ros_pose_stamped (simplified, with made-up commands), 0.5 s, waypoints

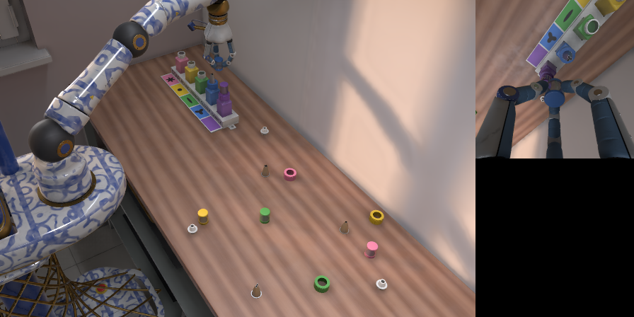R 655 176 222, -1 1 -100, 98 19 -1, 23, tips 0 -19 146, 16 10 146, -18 10 146. Base. Camera -40 -1055 1110, 39 62 -69, 85 -53 1
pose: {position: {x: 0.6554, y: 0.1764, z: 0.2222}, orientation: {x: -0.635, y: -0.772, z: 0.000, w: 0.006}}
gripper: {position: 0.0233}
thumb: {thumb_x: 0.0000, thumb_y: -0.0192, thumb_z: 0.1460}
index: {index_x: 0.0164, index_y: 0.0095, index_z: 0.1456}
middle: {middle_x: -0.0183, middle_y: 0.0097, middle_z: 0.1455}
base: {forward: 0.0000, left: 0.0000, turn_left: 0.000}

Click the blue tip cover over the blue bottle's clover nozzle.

pose: {position: {x: 0.6544, y: 0.1746, z: 0.2221}, orientation: {x: -0.635, y: -0.772, z: -0.001, w: 0.007}}
gripper: {position: 0.0079}
thumb: {thumb_x: 0.0000, thumb_y: -0.0060, thumb_z: 0.1399}
index: {index_x: 0.0019, index_y: 0.0005, index_z: 0.1375}
middle: {middle_x: -0.0040, middle_y: -0.0002, middle_z: 0.1375}
base: {forward: 0.0000, left: 0.0470, turn_left: 0.000}
